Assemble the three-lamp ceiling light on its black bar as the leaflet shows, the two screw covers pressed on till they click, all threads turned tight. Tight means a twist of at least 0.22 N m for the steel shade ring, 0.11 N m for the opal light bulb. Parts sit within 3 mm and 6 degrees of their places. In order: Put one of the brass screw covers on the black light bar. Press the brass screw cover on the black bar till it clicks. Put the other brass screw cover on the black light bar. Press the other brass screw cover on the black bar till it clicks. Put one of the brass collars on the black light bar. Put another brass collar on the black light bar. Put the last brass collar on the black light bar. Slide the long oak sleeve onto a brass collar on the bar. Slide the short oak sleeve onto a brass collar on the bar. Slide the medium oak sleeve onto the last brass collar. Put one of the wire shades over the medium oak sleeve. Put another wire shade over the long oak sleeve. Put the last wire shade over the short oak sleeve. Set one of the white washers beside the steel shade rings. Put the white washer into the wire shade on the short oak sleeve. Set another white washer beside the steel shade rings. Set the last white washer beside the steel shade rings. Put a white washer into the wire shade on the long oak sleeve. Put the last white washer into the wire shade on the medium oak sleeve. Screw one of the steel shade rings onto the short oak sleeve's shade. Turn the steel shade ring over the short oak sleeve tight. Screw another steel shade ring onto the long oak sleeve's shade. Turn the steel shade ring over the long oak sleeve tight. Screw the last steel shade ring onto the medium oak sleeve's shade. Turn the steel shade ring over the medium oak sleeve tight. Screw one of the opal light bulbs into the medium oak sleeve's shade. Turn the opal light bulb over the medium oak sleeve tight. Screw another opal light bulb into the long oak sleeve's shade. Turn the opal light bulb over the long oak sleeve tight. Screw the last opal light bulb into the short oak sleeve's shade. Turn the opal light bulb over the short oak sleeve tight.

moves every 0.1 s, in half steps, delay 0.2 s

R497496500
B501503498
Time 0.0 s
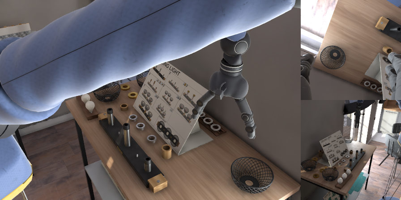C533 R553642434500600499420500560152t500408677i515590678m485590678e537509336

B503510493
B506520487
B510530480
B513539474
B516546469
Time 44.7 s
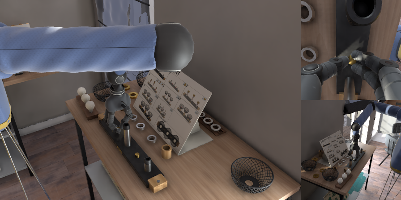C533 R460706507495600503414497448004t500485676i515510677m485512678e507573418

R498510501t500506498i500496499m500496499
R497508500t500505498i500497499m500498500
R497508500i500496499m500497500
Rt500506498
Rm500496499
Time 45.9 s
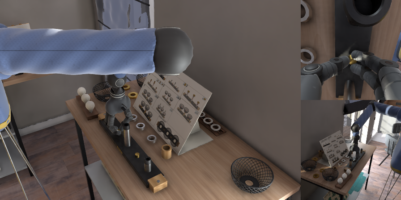C533 R460708507495600503414497448002t500486676i515510677m485510676e507574418

R493466498
R492462497
R492476497m500497500
R496490501t500502499i500498499m500498500
hold
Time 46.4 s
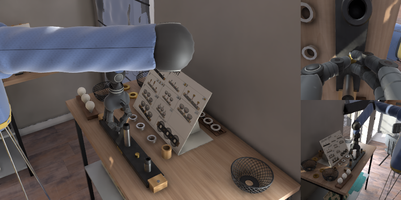C533 R459701506495600503414498448000t500488675i515509677m485509677e507570417

R498498501
R496498501
R490502506501500507500
R485506513500500516500
R483508517500500518500
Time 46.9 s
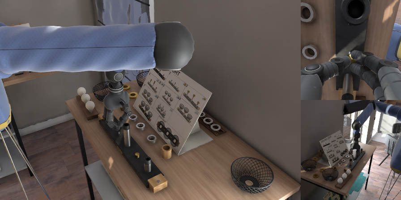C533 R459702507493600504414496448000t500488675i515509677m485509677e507571417

R482512519501500520500e499518493
R486516515501500520500
R492520509502500517500
R494520505502500514500
R496518501
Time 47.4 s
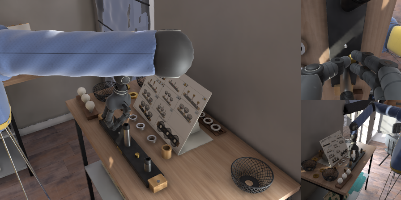C533 R455706511475597504417481448000t500488675i515509677m485509677e507576415

R497508500500500503500
R497502500i500498500
hold
hold
R497498500
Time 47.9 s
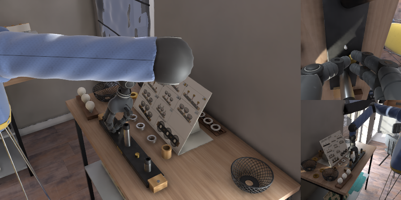C533 R455709511471596504417477448000t500488675i515509677m485508677e507578415

hold
hold
hold
R497498500
hold
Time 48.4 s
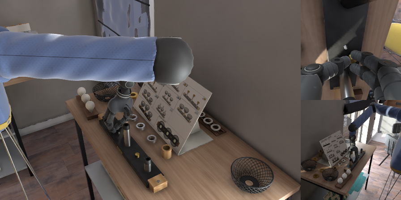C533 R455708511471596504417477448000t500488675i515508677m485509677e507578415

hold
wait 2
R496500501t500498500i500503500m500503500
R496502501t500492501i500510501m500510501
Rt500488501i500515501m500514501
Rt500489501i500514501m500515501
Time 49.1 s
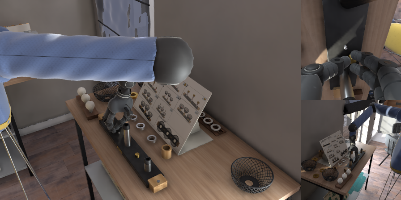C533 R455709511471596504417477448002t500486676i515510677m485510677e507578415

Ri500512501m500512501
Rt500494501i500506500m500506500
Rt500494501i500501500m500501500
Ri500498500m500498500
Rt500494502i500498500
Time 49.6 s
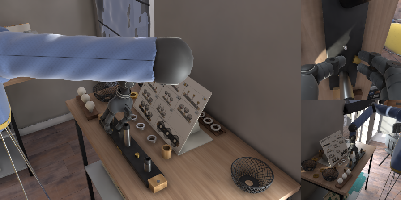C533 R455709511472596504417478448025t500478676i515526678m485526678e507578415

hold
R498498501t500494502
R497498503502500499500t500494502
R497492503499500493500
R496486501497500484500
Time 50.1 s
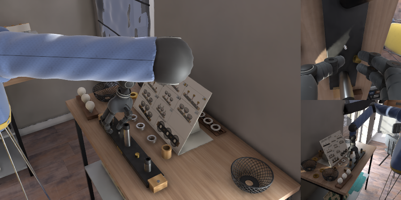C533 R455708511472596504417478448027t500475676i515524678m485524678e507578414

R493482501496500477500t500500501
R493480501496500471500t500503500
R490482501495500470500t500504499
R493484501495498473500
R496490501496498483500
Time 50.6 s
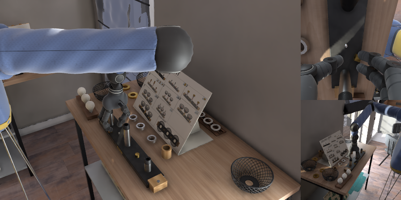C533 R454704511495600501414497449027t500474677i515524678m485524678e507573425

R497496500498500494500
hold
hold
R489496496502506499500t500499500i500501500m500501500
R480494496503514497500
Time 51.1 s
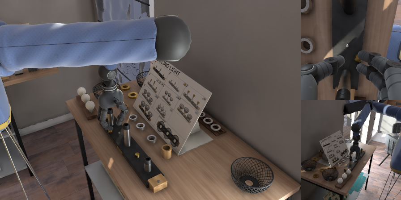C533 R455704511500600500414500448026t500475677i515524678m485524678e507571430

R480494496505524496500e501502492
R486496496506532495500e501504492
R490496498506534495500e500508484
R490498498507534496500e501512486
R492498497507534496500e502510490
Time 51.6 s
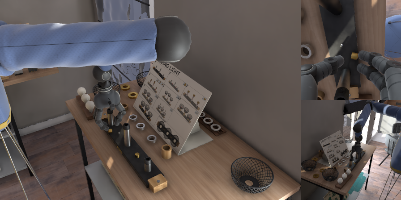C533 R451703510504600504405505470028t500474677i515525678m485525678e507572430

R492496499508534493500e500504500
R487502498506534495500
R490496498506534495500
R490498498506534495500
R490498498508534493500
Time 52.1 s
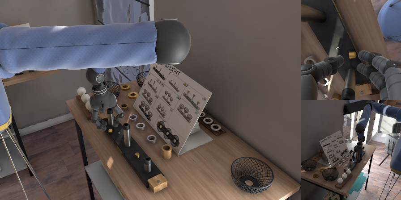C533 R450703509511599508401511503028t500474677i515525678m485525678e507573431

R490498498508534493500
R489500499507534496500
R489500499507534496500
R492500499508534493500e499500530
R490500498508534493500
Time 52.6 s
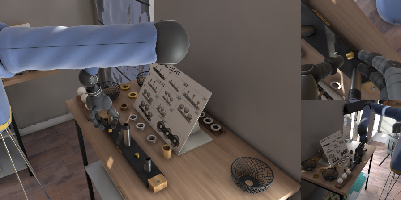C533 R448703508519598511409514540028t500474677i515525678m485525678e507576437

R489500499506534495500e494480548
R489502499506534495500e490466562
R490500501506534495500e489472557
R490500498506534495500e486474560
R492500497506534495500e482468565
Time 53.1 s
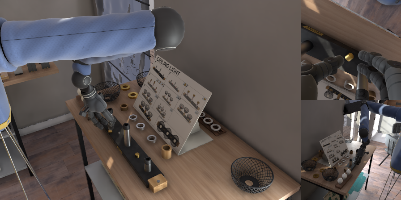C533 R446704508527596510426514565028t500474677i515525678m485525678e504570453

R492500499506534495500e483478560
R492500499506532495500
R493500498503518497500
hold
R497498500
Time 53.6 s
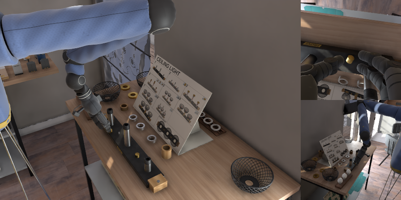C533 R445705507533594507447513584028t500474677i515525678m485525678e500566467

hold
hold
hold
R501506502
R506514500500498500500
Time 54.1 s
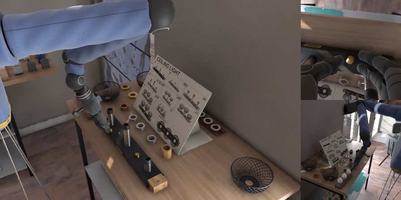C533 R445705507533594506447513584028t500474677i515525678m485525678e500566468

R507516499500496500500
R506516500
R503516503
R500514503
R498506501
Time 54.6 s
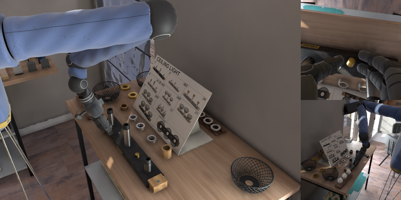C533 R447710508533594507445513583028t500474677i515525678m485525678e501570465

hold
hold
Rt500505500i500494500m500496501
R497498500
Rt500505500
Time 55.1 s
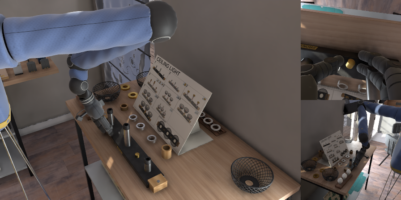C533 R447710508533594507445513583024t500476677i515523678m485523678e501571464

Rt500505500i500494500m500495500
Rt500505500i500494500m500495500
Rt500505500i500494500m500495500
Rt500505500i500494500m500495500
Rt500506500i500494500m500495500
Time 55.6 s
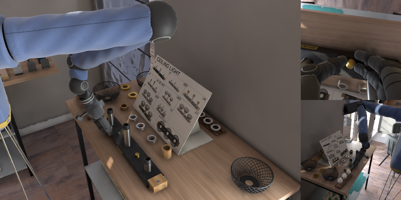C533 R447710507533594507445513583011t500482677i515515679m485517678e501571464

Rt500501500i500494500m500500499
Rt500503499i500498499m500497499
Rt500505497i500498498m500495498
Rt500507497i500498498m500493498
hold
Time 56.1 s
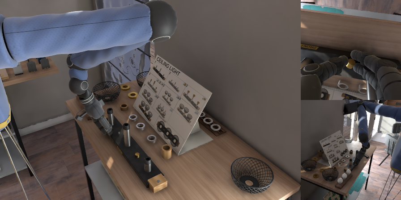C533 R447710507533594507446513583006t500484677i515509678m485516679e501571465

hold
R496494501
R496486501e502490496
R494482500m500493497e500482497
R494482500
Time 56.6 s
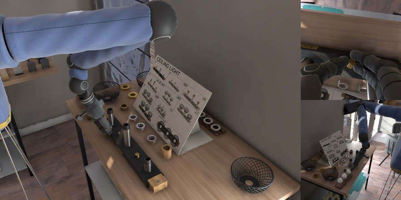C533 R447709508533594507446513583004t500485676i515507677m485516679e501570465

R494482500
R496484498
R497488500
hold
hold
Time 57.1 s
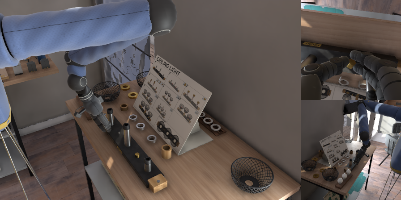C533 R447705507533594507445513583004t500485676i515507677m485516678e501566465

hold
R502484496
R506468489
R511454485
R516444481
R521436479502504506500
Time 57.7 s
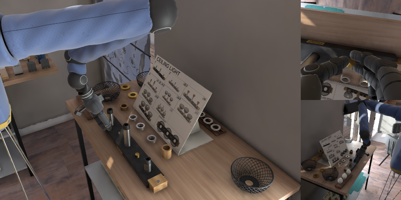C533 R448701506533594507446513583004t500485676i515507677m485516678e502561460

R527434476505510512500e517442364
R530444474506512516500e511440350
R530454477509514519500e503458344
R532460475508516522500
R536466474508516522500
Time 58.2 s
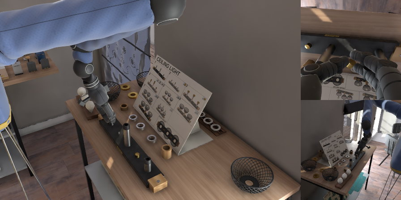C533 R456685499523597510452503588004t500485676i515507677m485516678e504546429

R540472470510516521500
R545478466510516521500
R549482465510518523500e469522345
R555488463510520523500e463526353
R557492462511520525500e457534365
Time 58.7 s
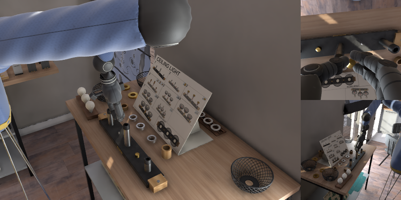C533 R466678491507599515466488593004t500485676i515507677m485516678e499548386

R558498460511520528500e457540376
R561502461511520525500e458540396
R561508461511520525500e460540411
R560510462511520525500e463538424
R561514463511520525500
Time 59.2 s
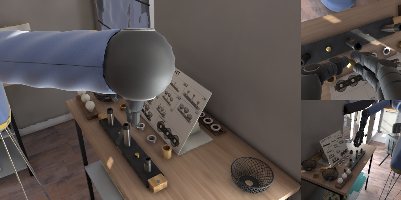C533 R483678480487596526489473596004t500485676i515507677m485516678e488557356

R559520465511520525500
R558526466511520525500
R556528467511520525500
R556530467511522525500
R555530471511522525500
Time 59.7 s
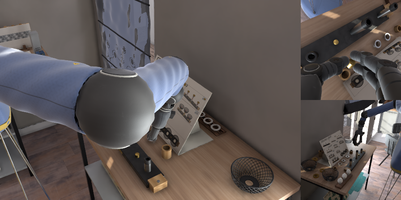C533 R499684470470587539515464592004t500485676i515507677m485516678e482566344

R555532469511520525500
R555534469512520524500
R553536470512522524500
R550538470511522525500
R547544472511520525500
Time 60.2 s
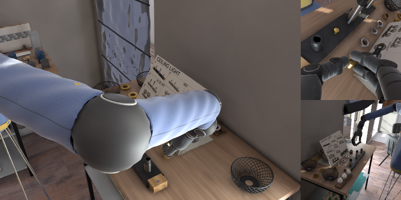C533 R515693462459573555542461582004t500485676i515507677m485516678e481575342

R541550478511520525500
R531554481510520523500e509548519
R521552487509518519500
R508544493508512512500
R500532497
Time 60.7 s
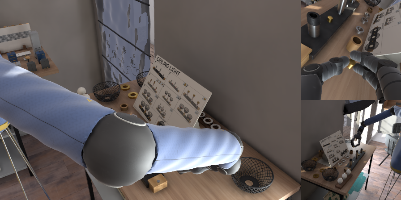C533 R527707455455556569565467569004t500485676i515507677m485516678e484587346

R498516501
R497504503
R496500501
Rt500504499m500492498
hold
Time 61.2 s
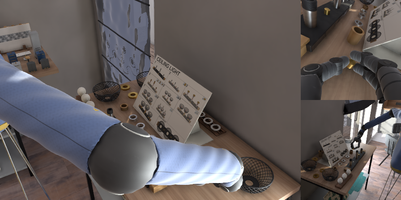C533 R528713455456553572568468565004t500485676i515507677m485516678e484591347

R498498501
R498502501
R496504501
R496504501
R497502500
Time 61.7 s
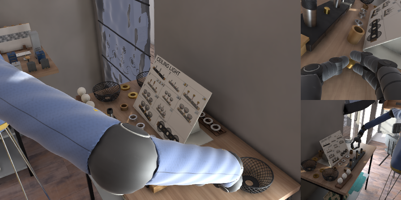C533 R528714455456553572569468565004t500484677i515507677m485515679e484592347

R498500501
R498500501
R497500503
R497496500
R497496500
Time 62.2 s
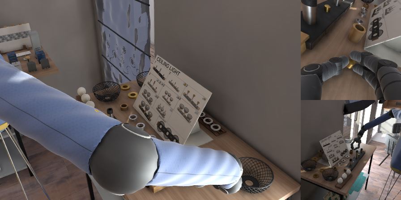C533 R528715455456553572568468565004t500484677i515507677m485515679e484592348

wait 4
Rm500493497
Rt500502499m500497499
Rt500499500m500501500
Rt500498500i500502500m500502500
Rt500497500i500504500m500503500
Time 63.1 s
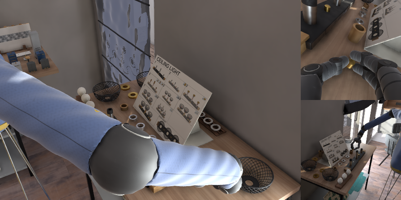C533 R528715455456553572568468565005t500484677i515507677m485515679e484592348

Rt500496500i500505500m500504500
Rt500492500i500512501m500508500
Rt500491499i500513501
Rt500491499i500511501m500504499
Rt500492500
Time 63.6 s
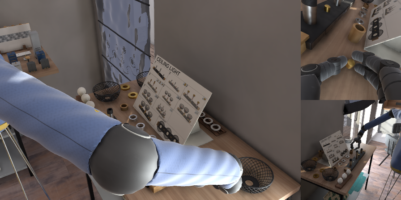C533 R528715455456553572568468565017t500479677i515515677m485522679e484592348

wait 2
Rt500495502i500501500
R496498501
hold
R497488497t500495502
R501476492t500496502
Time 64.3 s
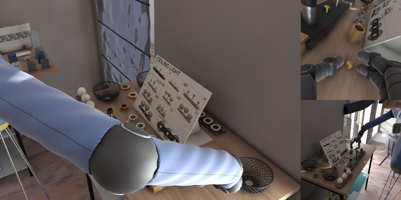C533 R528715455456553572569468565028t500473676i515524678m485524678e484592348

R503472492496492493500t500501500
R502480496493482485500t500504499
R500484503490474479500t500505499
R498486504489472475500
R500486503489472475500e524472537
